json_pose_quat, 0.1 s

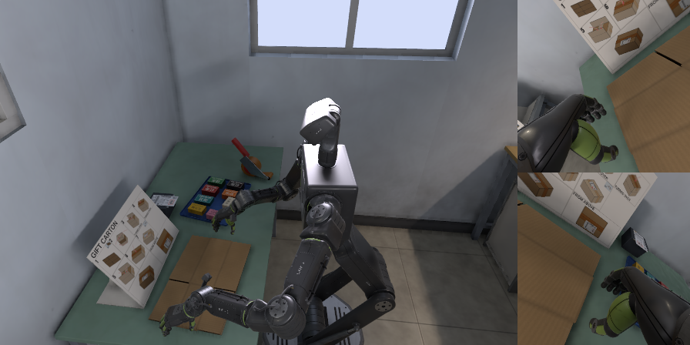R 431 -121 45, 1 1 -100, 97 -26 0, 61, tips 15 9 124, 21 84 125, 4 85 125, -12 85 122, -27 87 109. L 522 356 44, 1 0 -100, -100 10 -1, 60, tips 15 -9 124, 21 -84 125, 4 -85 125, -13 -85 121, -27 -86 109. Base. Camera 201 1051 1177, 5 -82 -57, -100 -5 -1
{"right": {"position": [0.431, -0.121, 0.045], "rotation": [0.001, -0.792, -0.610, -0.004], "gripper": 0.061, "thumb": [0.015, 0.009, 0.124], "index": [0.021, 0.084, 0.125], "middle": [0.004, 0.085, 0.125], "ring": [-0.012, 0.085, 0.122], "little": [-0.027, 0.087, 0.109]}, "left": {"position": [0.522, 0.356, 0.044], "rotation": [0.004, -0.671, 0.741, -0.001], "gripper": 0.060, "thumb": [0.015, -0.009, 0.124], "index": [0.021, -0.084, 0.125], "middle": [0.004, -0.085, 0.125], "ring": [-0.013, -0.085, 0.121], "little": [-0.027, -0.086, 0.109]}, "base": [0.000, 0.000, 0.000]}

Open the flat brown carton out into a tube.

{"right": {"position": [0.431, -0.118, 0.025], "rotation": [0.000, -0.792, -0.610, -0.006], "gripper": 0.060}, "left": {"position": [0.522, 0.353, 0.023], "thumb": [0.014, -0.009, 0.124], "middle": [0.004, -0.084, 0.125], "ring": [-0.013, -0.085, 0.122]}, "base": [0.000, 0.000, 0.001]}
